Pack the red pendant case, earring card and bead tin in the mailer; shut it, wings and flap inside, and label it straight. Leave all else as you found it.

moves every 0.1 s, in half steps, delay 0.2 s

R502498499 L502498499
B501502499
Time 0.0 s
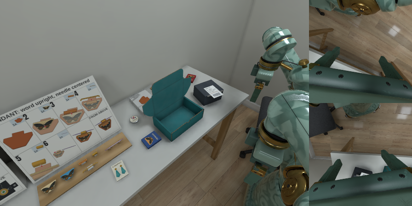C543 R600618381499600500443500418110e637586439 L560613301500600500444500417110e567580231

B503506496
B505511493
B508516490
B512521486
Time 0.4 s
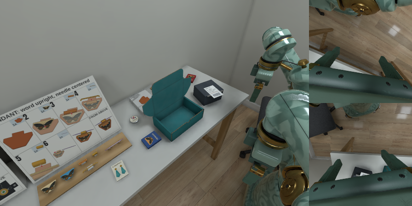C543 R599618380499600500442500418110e636586438 L558613301500600500443500418110e565580231

R500500500 L500500500 B514527483
B516531480
B518535477
B520537476
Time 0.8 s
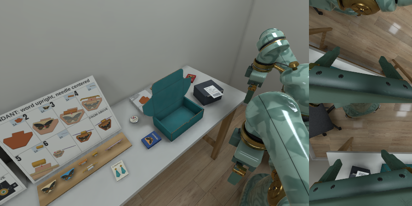C543 R592618378499600500439499421110e633586435 L548613301500600500440500420110e554580231

B522540474
B522541473
B522542473
B522542473
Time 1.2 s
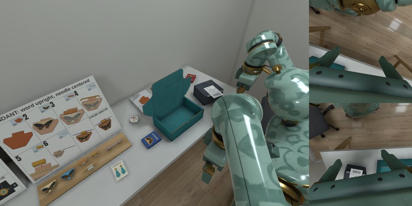C543 R581618376499600500433500426110e626586429 L532613302500600500434500425110e533580231

B522541474
B521539475
B520537476
B518534478
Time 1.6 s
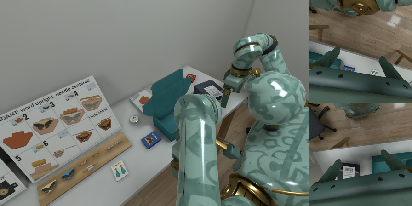C543 R569618373499600500427500431110e618586423 L514613304500600500428500431110e509580234

B516530481
B513525483
B511521486
B508516490
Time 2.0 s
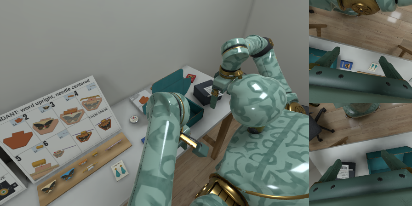C543 R559618373499600500423500436110e611586419 L500613306500600500424500435110e490580237

B505510494
hold
hold
hold
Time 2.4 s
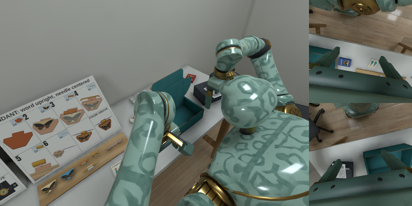C543 R555618372499600500422500438110e608586417 L494613308500600500422500437110e481580239

hold
hold
R503490498e502490496 L503490498e505490496
R503474495501500502500e510474490 L503474495501500502500e509474493
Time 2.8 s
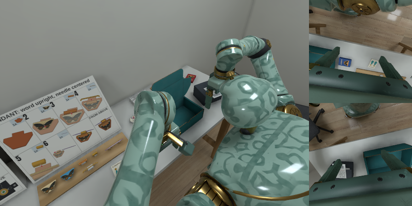C543 R556618372499600500422500438110e608586417 L494613308500600500422500437110e481580239

R505456493e515458483 L505458493e509460493
R503446495e517450479 L503448495e509452495
R502446499e516448478 L503444498e498454501
R500452500e515452480 L500450500e498456501
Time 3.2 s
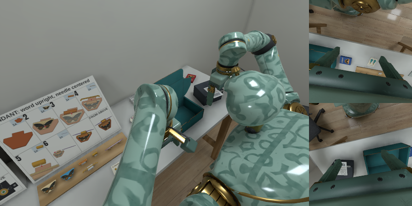C543 R556611371499600501422499438110e610581415 L495606307499600501422500437110e482575238

R500458500e513454485 L500458500e503454498
R500458500e512454483 L500458500e503454498
R500460503e513456485 L498460501e504454499
R498470504500500500500e510462490 L497470502e502458499
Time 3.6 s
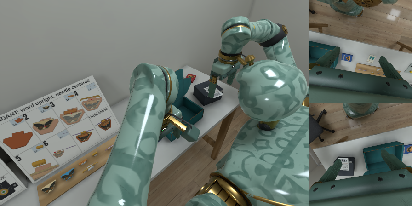C543 R556601371499600501422500438110e613570411 L495596307499600500422499437110e483564238

R498488504e505478493 L498486504499500498500e497474502
R498498501
L498500501
R500498500500500500500
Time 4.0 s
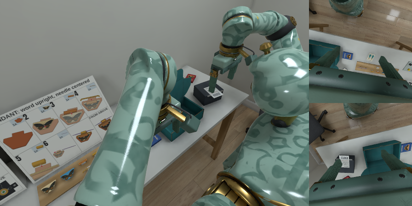C543 R556596372499600501422500438110e615562408 L495591308500600500422500437110e483556238

hold
L502498499
hold
L497500500502496499500
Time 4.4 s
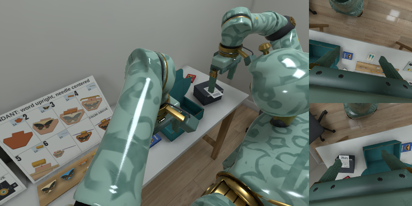C543 R556596372499600500422500438110e615562408 L495591308500600500422500437110e483556238

L492500496506490498500e500508487
L485502497509486495500e502510480
R500498497 L481504495509480493500e503514475
L476504496513476490500e502518473
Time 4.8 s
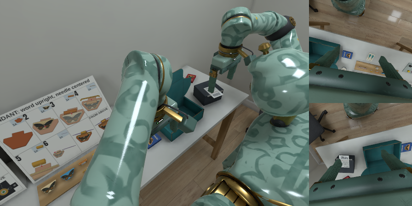C543 R556596372499600500422500438110e615562408 L493591308501600502425502434110e483557237

L472506497514472489500e503524468
L466510496517468486500e500530464
L462512497519464482500e499536460
L460514498521462478500e499542460
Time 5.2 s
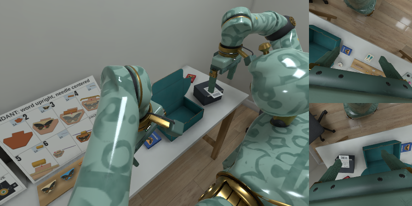C543 R556596372499600500422500438110e615562408 L487593307508599513440515421110e483561231

L462518500521460476500e496548462
L460522504522458473500e494552464
L461524508522458470500e493556468
L463528514521460466500e489560473
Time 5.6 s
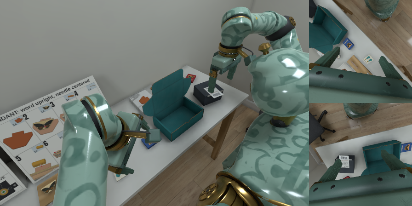C543 R556596372499600500422500438110e615562408 L478597307518593532470536412110e482570223

L465532520522460463500e485562481
L467534526519462460500e483564485
L473534534517466456500e479562493
L476536541515468455500e475560504
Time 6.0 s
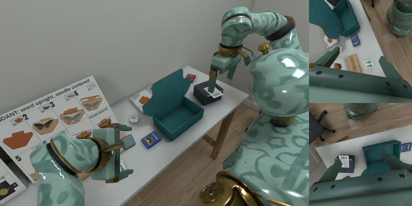C543 R556596372499600500422500438110e615562408 L470603310528579554509554416110e480583217

L483536546513470455500e475558510
L489536551508472455500e474552515
L495534555505476455500e473544521
L500532558504480456500e473538524
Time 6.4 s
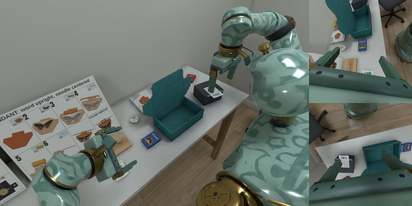C543 R556596372499600500422500438110e615562408 L464611318537561570547553429110e475596217

L503532559501482459500e473532527
L506530556497484464500e475526530
L509528554494484467500
L510526548494486469500
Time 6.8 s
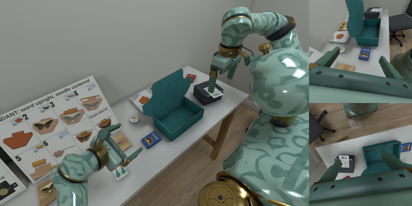C543 R556596372499600501422500438110e615562408 L464619331543546577571535439110e469605223

L512524544495488474500e481514528
Re502498499 L510522538494490477500e484502525
L510520533492492481500e484496522
L508516529492492483500e486496521
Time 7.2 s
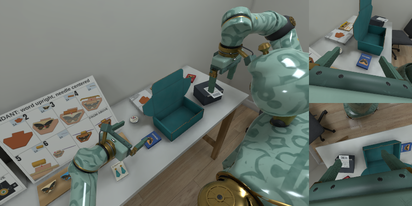C543 R556596372499600501422500438110e615562408 L466625342546540580583515445110e464609230

L507516522493492488500
L505510513495494491500
L505506509498498494500
hold
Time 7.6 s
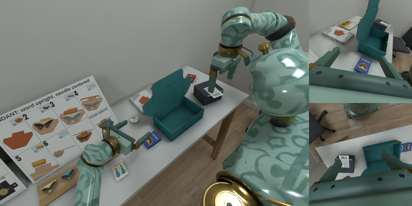C543 R556596372499600500422500438110e615562408 L467628347545538581587503450110e461609234

L501500502
L502500499500498500500
hold
hold
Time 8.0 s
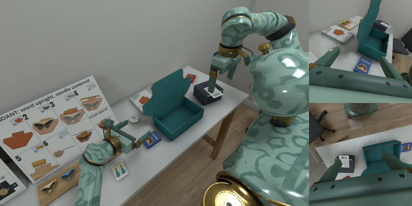C543 R556596372499600500422500438110e615562408 L467629348546537581587500451110e461609235

L500498500
L500492503500498497500
L501480507503492488500
L500466516506486478500
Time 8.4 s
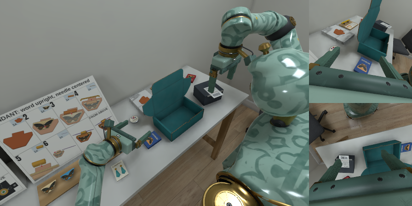C543 R556596372499600500422500438110e615562408 L467629348545537581587500451110e461609235

L494452522508480468500
L488440527510474457500
L482428529510470444500
L474422528511466433500
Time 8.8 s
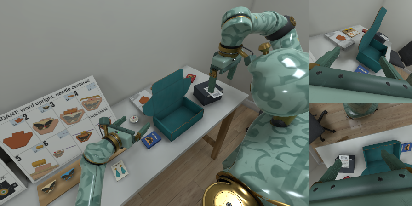C543 R556596372499600500422500438110e615562408 L466621352541525588591485462110e461609235

L463418524511462423500
L449420519511460413500
L437426511510458403500
L428442503509458394500
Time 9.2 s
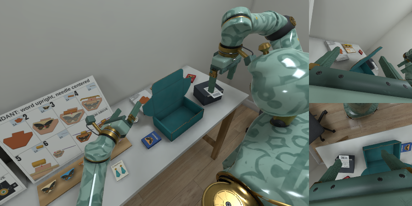C543 R556596372499600500422500438110e615562408 L459605358523501597579442482110e461609235

L422462495508460390500
L423484489507460385500
L425506482506460384500
L436526477504460385500
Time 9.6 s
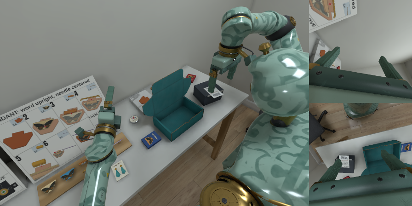C543 R556596372499600500422500438110e615562408 L443595358487490599519402492110e462610234

L451548470501460390500
L470564465497462396500
L485572461495464402500e505506496
L501574459492464412500e502510499
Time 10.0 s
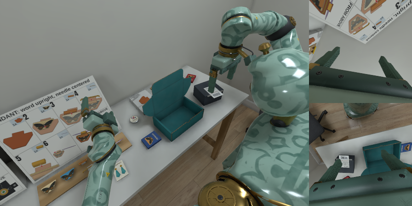C543 R556596372499600500422500438110e615562408 L431603352457510590444419482110e462610233

L514574459488466423500e500506500
L521564458487470434500e500502500
L525556460486474443500e500502500
L526546465487478454500e500504500
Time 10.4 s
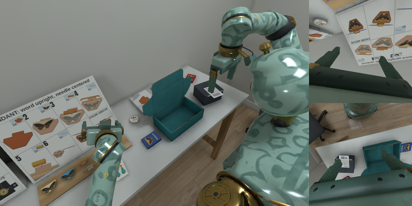C543 R556596372499600500422500438110e615562408 L433618344451543576413464465110e463611232

R502498499 L524536469489482463500e500504500
L521526476490486475500
L513516485492492483500
L508506491
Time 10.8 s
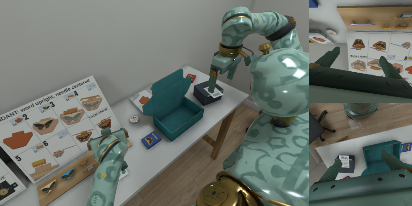C543 R556596372499600500422500438110e615562408 L438628336457564564412489453110e463611232

hold
L502500499500500500500
hold
hold
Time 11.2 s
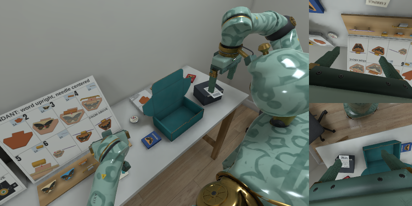C543 R556596372499600500422500438110e615562408 L440629335459567562413492451110e463611232

R500498500
R492498503493506501500e502502503
R479498509482518504500e509504505
R462498520469534509500e515506506
R445492530457550513500e523510510
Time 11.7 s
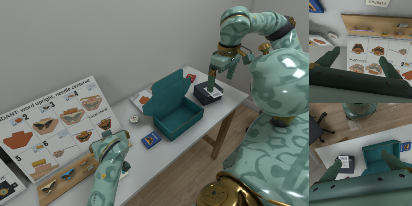C543 R554596373499600497420497441110e615562408 L440629335459567562413492451110e463611231

R429482548448564521500e529510511
R416472571441576526500e534512511
R411462600437586529500e533514513
R416454629437592529500e537516512
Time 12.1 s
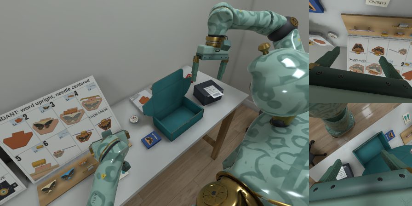C543 R541594381480593468406473481110e619564410 L440629335459567562413492451110e463611232

R432450647441590531500e536514510
R453450651449582529500e535514508
R474458635460568526500e529512508
R489472600475546520500e521508504
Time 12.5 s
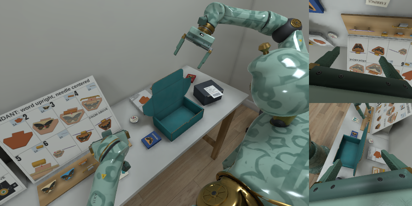C543 R525584409438566458424462553110e626567412 L440629335459567562413492451110e463611231

R498484555486526511500
hold
hold
hold
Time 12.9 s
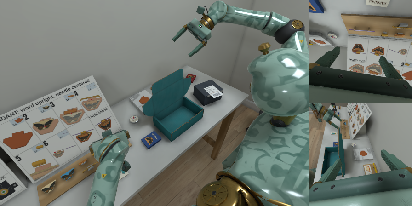C543 R523579427420552468447467578110e630569413 L440629335459567562413492451110e463611232

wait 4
R502498499
hold
hold
hold
R498494497497502502500
R491484495489506506500
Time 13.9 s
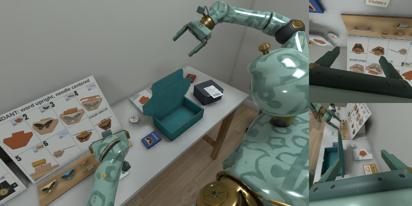C543 R523579427420551469448466578110e630569413 L440629335459567562413492451110e463611232

R485474494482510509500
R478464494473516514500e502498499
R472454494464520518500e503496498
R469444496455524520500e503500500
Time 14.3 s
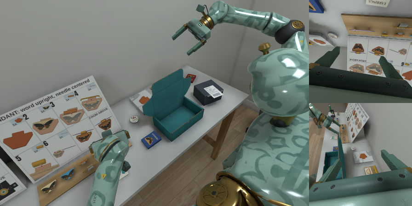C543 R521576426417546468452471583110e630569413 L440629335459567562413492451110e463611232

R470436503443528522500e504504502
R473430514432530523500e504504502
R476430524423532525500e506502501
R480432536413536525500
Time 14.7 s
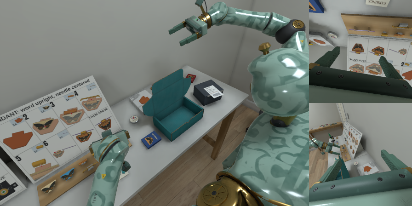C543 R515565425407523472470495595110e630569413 L440629335459567562413492451110e463611232

R487440551403538522500
R495458565395538521500
R502478574391540519500
R510502578387540518500
